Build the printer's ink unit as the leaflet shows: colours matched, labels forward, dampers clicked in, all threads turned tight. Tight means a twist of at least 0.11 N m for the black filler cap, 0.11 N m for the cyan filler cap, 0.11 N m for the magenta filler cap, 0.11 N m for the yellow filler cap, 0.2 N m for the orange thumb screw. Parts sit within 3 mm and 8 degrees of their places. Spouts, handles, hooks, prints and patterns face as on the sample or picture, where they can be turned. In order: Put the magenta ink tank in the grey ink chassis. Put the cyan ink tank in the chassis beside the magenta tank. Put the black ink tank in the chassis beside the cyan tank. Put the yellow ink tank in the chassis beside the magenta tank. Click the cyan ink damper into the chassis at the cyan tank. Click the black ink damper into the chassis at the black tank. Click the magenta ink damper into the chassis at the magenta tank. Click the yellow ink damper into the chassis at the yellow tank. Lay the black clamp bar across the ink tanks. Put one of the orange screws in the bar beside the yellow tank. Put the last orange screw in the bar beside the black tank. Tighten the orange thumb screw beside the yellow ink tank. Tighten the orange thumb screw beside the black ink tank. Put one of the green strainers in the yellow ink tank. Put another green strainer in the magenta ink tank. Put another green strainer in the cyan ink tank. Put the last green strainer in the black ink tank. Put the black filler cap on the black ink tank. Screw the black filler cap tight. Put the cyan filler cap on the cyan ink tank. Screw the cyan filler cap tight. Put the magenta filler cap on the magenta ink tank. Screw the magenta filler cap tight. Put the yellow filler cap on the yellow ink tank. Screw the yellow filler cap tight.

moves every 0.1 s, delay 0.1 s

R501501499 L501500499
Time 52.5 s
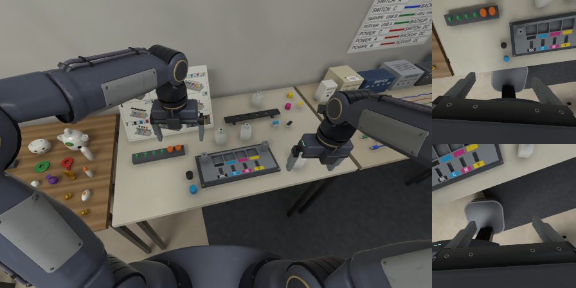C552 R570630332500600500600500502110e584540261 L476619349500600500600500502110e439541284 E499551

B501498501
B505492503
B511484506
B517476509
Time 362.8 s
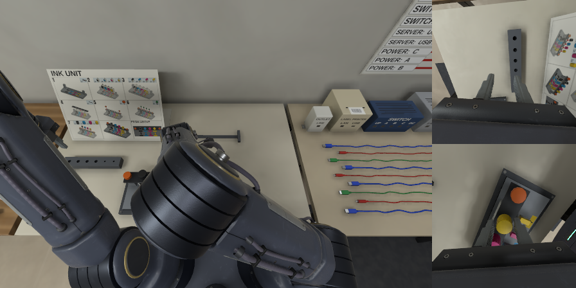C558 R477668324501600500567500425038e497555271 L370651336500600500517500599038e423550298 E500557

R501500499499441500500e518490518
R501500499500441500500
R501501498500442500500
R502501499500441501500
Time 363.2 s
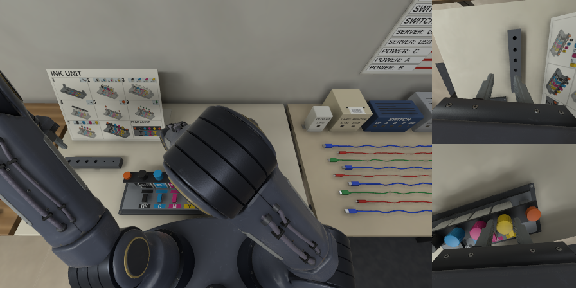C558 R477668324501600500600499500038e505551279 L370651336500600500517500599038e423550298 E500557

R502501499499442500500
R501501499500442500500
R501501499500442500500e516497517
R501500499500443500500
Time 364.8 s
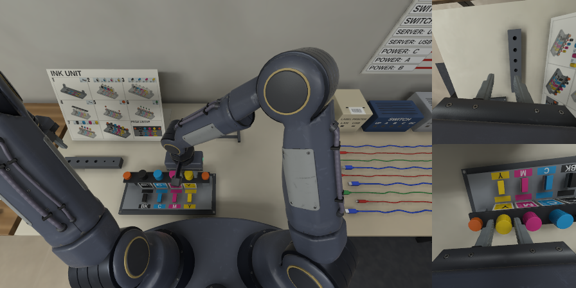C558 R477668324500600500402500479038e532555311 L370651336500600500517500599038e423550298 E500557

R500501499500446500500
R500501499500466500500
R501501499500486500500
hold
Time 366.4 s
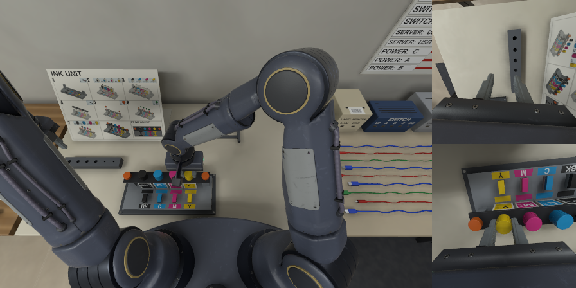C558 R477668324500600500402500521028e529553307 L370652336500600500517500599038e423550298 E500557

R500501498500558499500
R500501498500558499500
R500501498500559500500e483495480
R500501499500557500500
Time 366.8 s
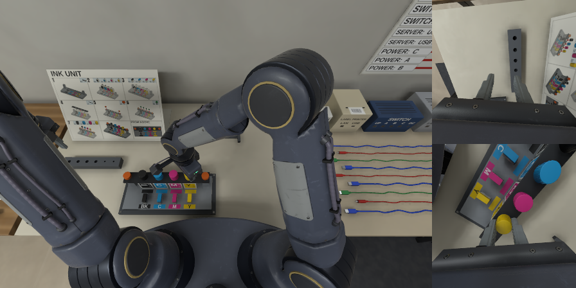C558 R477668324500600499451501587028e523551300 L369652336500600500517500599038e423550298 E500557

R500501499500557500500
R500501499500557500500
R500501499500559499500
R500501499500558499500
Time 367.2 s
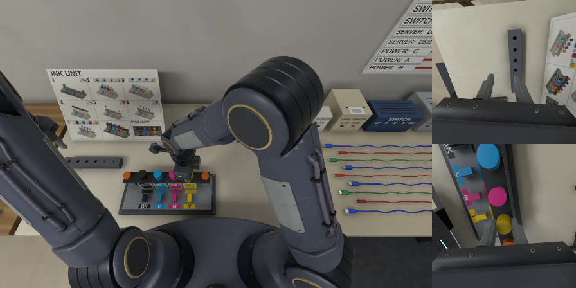C558 R477668324500600499530501595028e516550293 L369651336500600500517500599038e423550298 E500557

R500501499501559500500e480501478
R500501499501559500500
R500501499501558500500
R500501499500558500500
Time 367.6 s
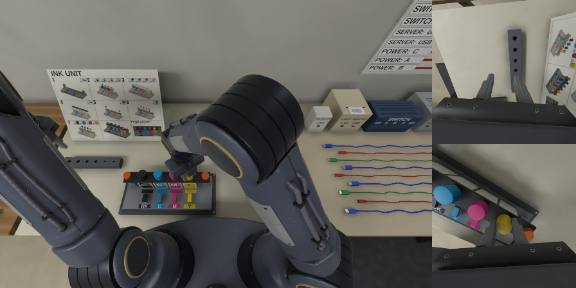C558 R477668324500600500591500541028e509550284 L370651336500600500517500599038e423550298 E500557

R500501499500558499500
R500501499500558499500e479508478
R500501499501559499500
R500501500501558499500
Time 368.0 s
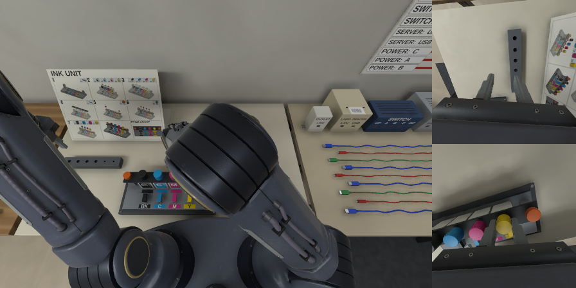C558 R477668324500600499592500460028e501553276 L370651336500600500517500599038e423550298 E500557

R500501499500558499500
R500501499500558500500
R501501499500558500500e480514479
R501501499500558499500
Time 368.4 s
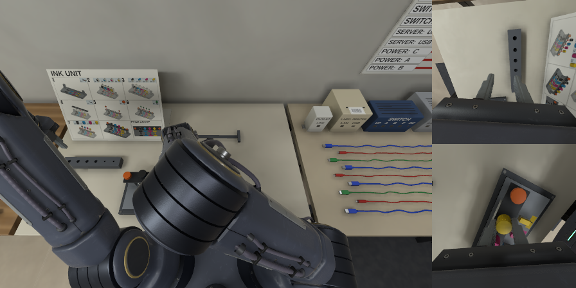C558 R477668324500600499533499406028e494558268 L370651336500600500517500599038e423550298 E500557

R501501499500559499500
R501501499500558499500
R501501499500559500500
R501501499501559500500
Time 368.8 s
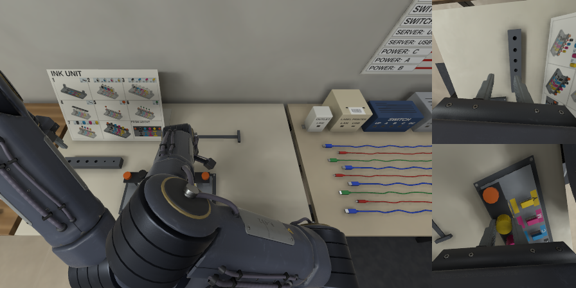C558 R477669324500600499452499412028e487565261 L370652336500600500517500599038e423550298 E500557

R501501499500559499500e485520484
R501501499500554499500
R500501499500535500500
R500501499501514500500
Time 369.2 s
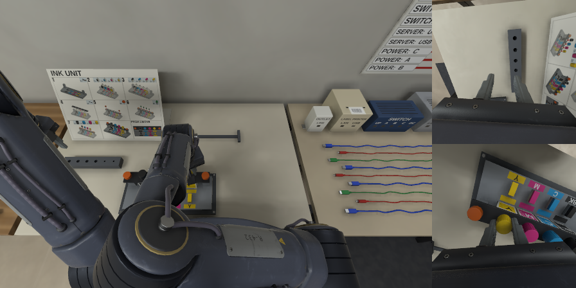C558 R477668324500600499406500466028e482571257 L370651336500600500517500599038e423550298 E500557

hold
hold
R501501499
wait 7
R501501499500500500510
hold
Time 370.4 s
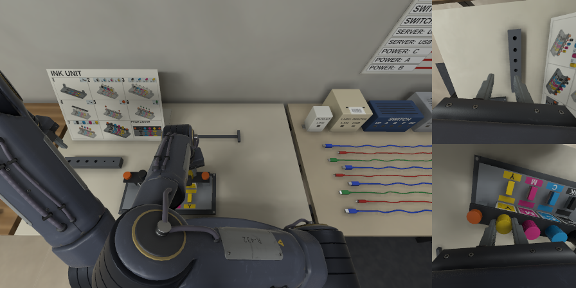C558 R477668324500600500405500468028e482572256 L370651336500600500517500599038e423550298 E500557

hold
hold
hold
R501495499
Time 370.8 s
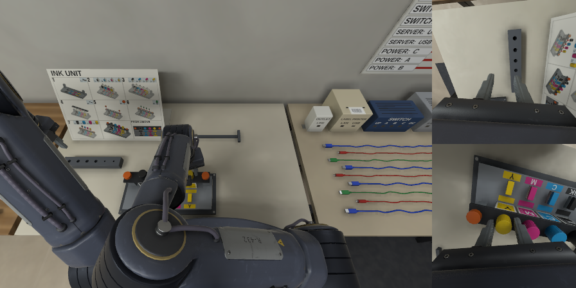C558 R477668324500600500405500468038e482572256 L370651336500600500517500599038e423550298 E500557

R501487499
R505477499500498500500
R513468500500495500540
R526470502500490500540
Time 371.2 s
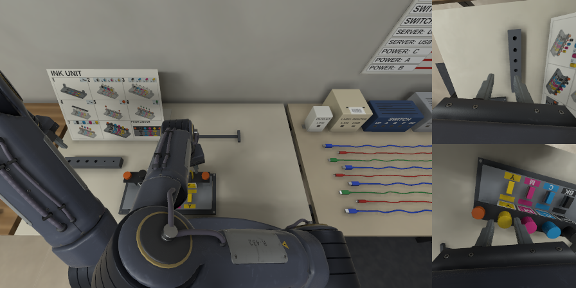C558 R479660324500600500406500465038e486567255 L370651336500600500517500599038e423550298 E500557

R542480505500485500540e520476506
R552491506500482500540e520478513
R555495506500481500526
R554496505500482500500
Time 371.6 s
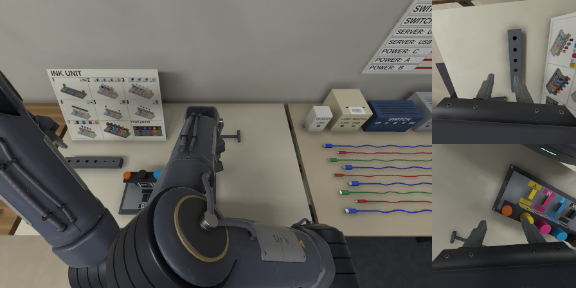C558 R498653327500600500417500444080e494557259 L370651336500600500517500599038e423550298 E500557

R554496505500482500500
R554496506500481500500
R554497506500481499500
R555497506500481499500
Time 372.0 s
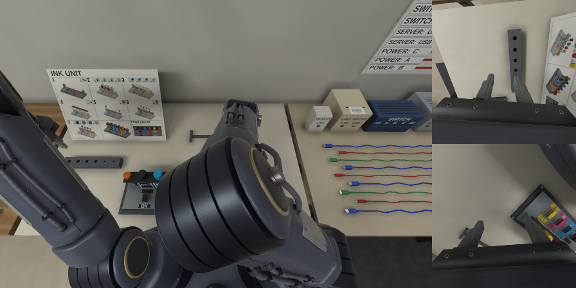C558 R520651330500600500435500424080e507548268 L370651336500600500517500599038e423550298 E500557

R555497506500481500500
R554498506500481500500
R555498506500481500500
R553498506501481499500
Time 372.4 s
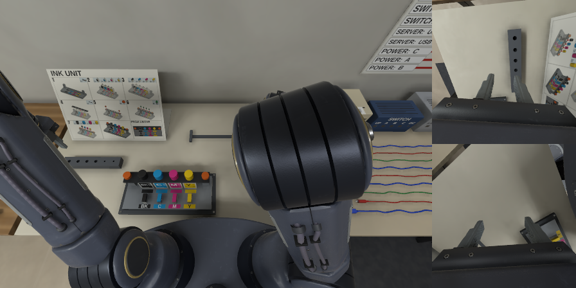C558 R542650333500600499458499409080e523541277 L369651336500600500517500599038e423550298 E500557

R553498506501481499500
R553498506500482500500
R554498506500482500500
R544499505500485500500
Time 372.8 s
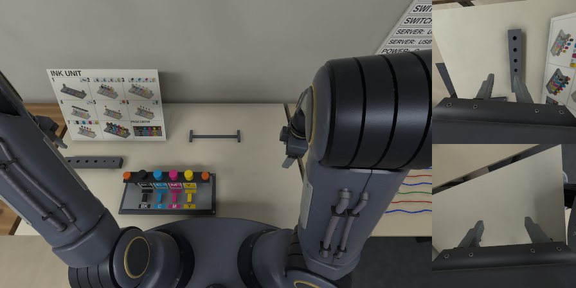C558 R564649336500600500483500401080e539539284 L369651336500600500517500599038e422550298 E500557

R531499503500489499500
R517500501500494499500
R507501500
R502501499
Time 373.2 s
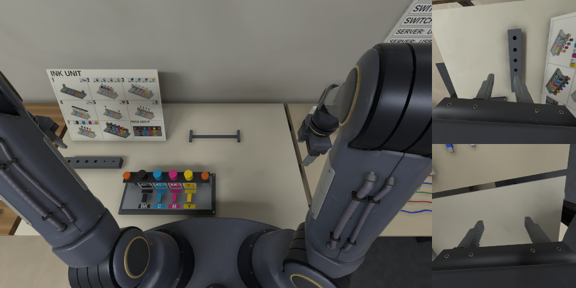C558 R573649337500600500494500400080e545539286 L369651336500600500517500599038e422550298 E500557

hold
hold
hold
hold
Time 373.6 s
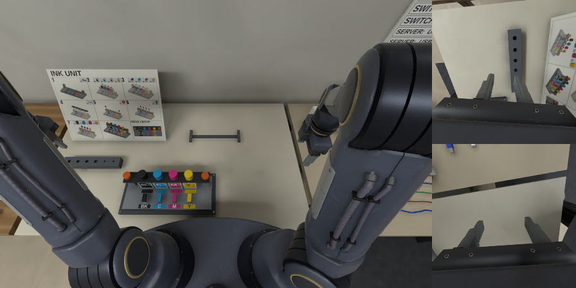C558 R573649337500600500494500400080e545539286 L369651336500600500517500599038e422550298 E500557

hold
hold
hold
hold
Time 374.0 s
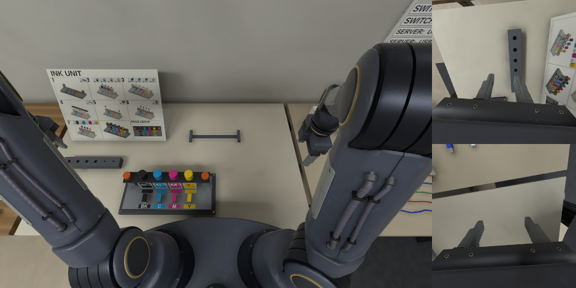C558 R573649337500600500493500400080e545539286 L369651336500600500517500599038e422550298 E500557

done
